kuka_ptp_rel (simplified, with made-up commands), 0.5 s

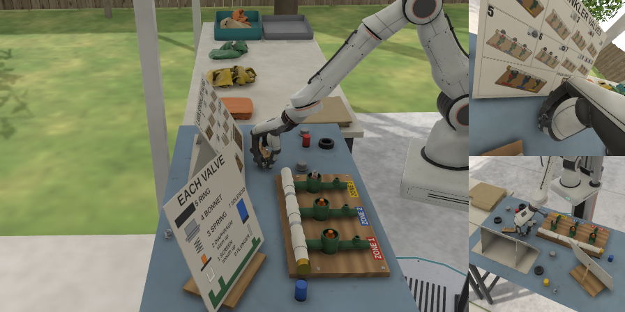R joints -19 24 117 -79 26 96, 636 136 877, 0 0 -100, 96 -30 0, 11, tips 21 49 176, 33 81 178, 9 81 178, -14 57 88, -30 57 79. Torso joints 541. Base. Camera 192 1454 1723, 34 -79 -51, -92 -38 -1

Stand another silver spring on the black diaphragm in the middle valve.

PTP_REL {A1 -1.08, A2 -6.48, A3 0.38, A4 12.87, A5 3.25, A6 -15.47}
GRIP(0.0)
SET_little({little_x -0.6, little_y 0.8, little_z -1.4})
